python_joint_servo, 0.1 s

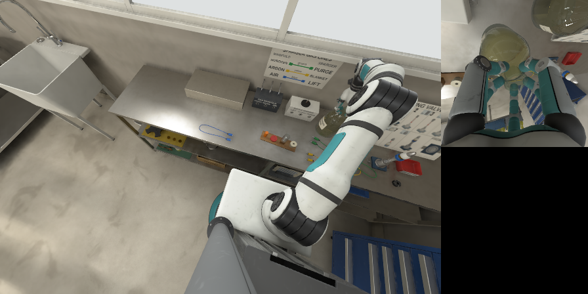R joints 17 58 57 157 -65 -51, 721 -287 234, -7 -34 -94, -71 -64 29, 36, tips 0 -29 146, 26 -9 146, 15 21 145, -15 19 145, -25 -9 146. Torso joints 806. Base. Camera 4 203 909, 38 14 -92, 33 -94 0
arm.servo_j([0.289, 1.009, 0.995, 2.749, -1.136, -0.884])
arm.gripper.move(0.036)
arm.move_thumb(0.000, -0.029, 0.146)
arm.move_index(0.026, -0.009, 0.146)
arm.move_middle(0.015, 0.021, 0.145)
arm.move_ring(-0.015, 0.019, 0.145)
arm.move_little(-0.025, -0.009, 0.146)
torso.move(0.806)
base.move(0.000, 0.000, 0.000)

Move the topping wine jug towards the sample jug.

arm.servo_j([0.296, 1.071, 0.882, 2.748, -1.172, -0.907])
arm.gripper.move(0.021)
arm.move_thumb(0.000, -0.005, 0.133)
arm.move_index(-0.005, 0.001, 0.125)
arm.move_middle(-0.003, -0.006, 0.124)
arm.move_ring(0.004, -0.005, 0.125)
arm.move_little(0.006, 0.002, 0.124)
torso.move(0.807)
